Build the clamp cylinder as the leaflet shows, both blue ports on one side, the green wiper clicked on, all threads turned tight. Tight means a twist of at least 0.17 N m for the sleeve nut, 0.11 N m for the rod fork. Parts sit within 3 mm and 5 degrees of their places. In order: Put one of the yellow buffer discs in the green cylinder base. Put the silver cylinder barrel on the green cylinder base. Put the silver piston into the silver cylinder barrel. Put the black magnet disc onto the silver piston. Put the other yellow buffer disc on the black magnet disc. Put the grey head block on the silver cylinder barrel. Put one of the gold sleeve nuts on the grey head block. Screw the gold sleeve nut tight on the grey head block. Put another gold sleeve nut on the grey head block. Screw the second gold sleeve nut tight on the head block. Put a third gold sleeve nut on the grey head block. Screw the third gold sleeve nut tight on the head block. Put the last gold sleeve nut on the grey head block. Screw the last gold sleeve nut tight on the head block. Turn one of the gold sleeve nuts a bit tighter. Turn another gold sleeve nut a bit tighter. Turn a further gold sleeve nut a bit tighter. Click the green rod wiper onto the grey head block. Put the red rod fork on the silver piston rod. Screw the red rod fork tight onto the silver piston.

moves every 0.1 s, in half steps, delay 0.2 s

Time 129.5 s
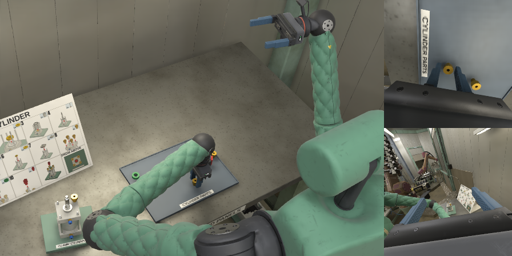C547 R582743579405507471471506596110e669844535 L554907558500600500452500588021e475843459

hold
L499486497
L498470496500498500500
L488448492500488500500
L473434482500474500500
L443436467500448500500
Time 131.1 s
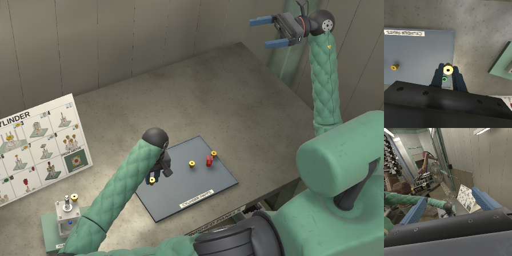C547 R582743579405507471471506596110e669844535 L505876530500600500415501447021e453844417

L400452444500402500500e446448436
L403454444500404500500e456456435
L401452443500402500500
L407454444498404499500
L403452444499402502500
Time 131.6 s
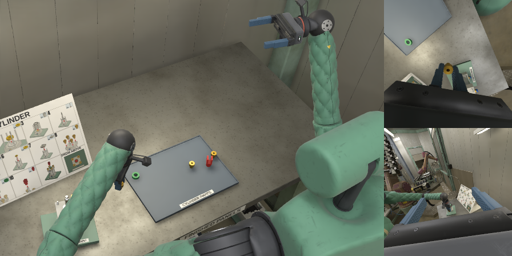C547 R582743579405507471471505596110e669844535 L479864515500600500488500401021e440832397

L406454443499406502500
L404454442500404500500e484472440
L406456443500404500500e469442441
L408462447499408502500e472442448
L422480454499422502500e489470459
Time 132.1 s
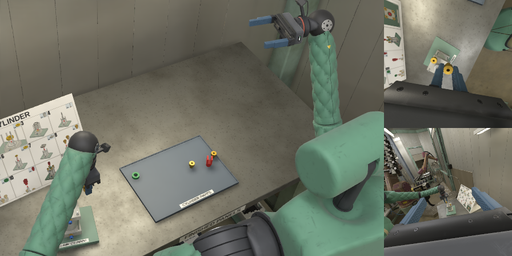C547 R582743579405507471471505596110e669844535 L450851499500600500577500436021e434822377

L440500463500438500500
L463526476500460500500
L480548487499478502500
L493560496499492502500
L499560497e524544506
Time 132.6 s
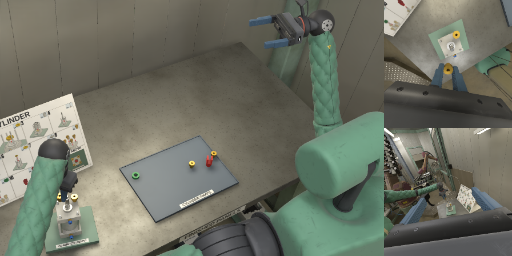C547 R582743579405507471471505596110e669844535 L438856492500600500596500472021e434819367

L502548497e523544508
L504532498
L504514498
hold
hold
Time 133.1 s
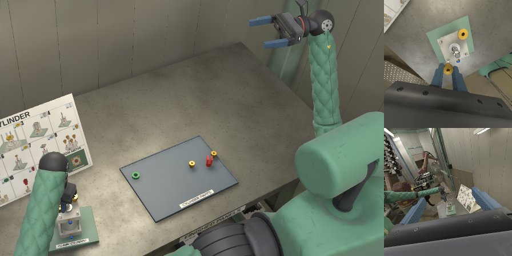C547 R582743579405507471471505596110e669844535 L437868492500600500596500473021e437825366

L503502499500502500500
L501510498500506500500
L502514497500510500500
L502514497502510501500
L501512498502506501500
L501508498
